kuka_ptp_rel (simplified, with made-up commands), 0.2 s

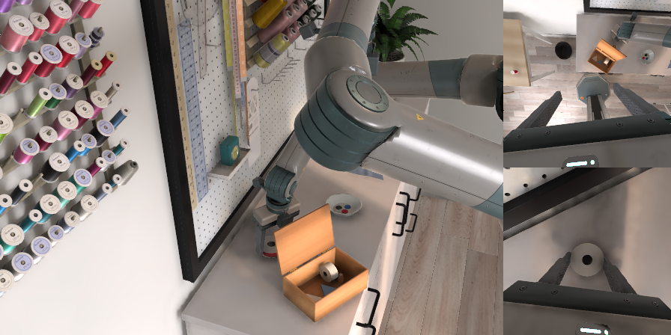R joints 81 27 -121 85 -110 59 115, 655 -219 26, 15 -15 -98, -71 -71 0, 77. L joints 118 22 -80 111 122 -98 94, 441 39 561, 0 0 -100, 0 -100 0, 128. Torso joints 824. Camera 408 967 1059, 20 -82 -53, -98 -21 -5

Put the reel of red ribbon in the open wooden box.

R: PTP_REL {A1 2.78, A2 2.42, A3 0.39, A4 5.60, A5 -0.07, A6 2.37, A7 1.80}
R: GRIP(74.2)
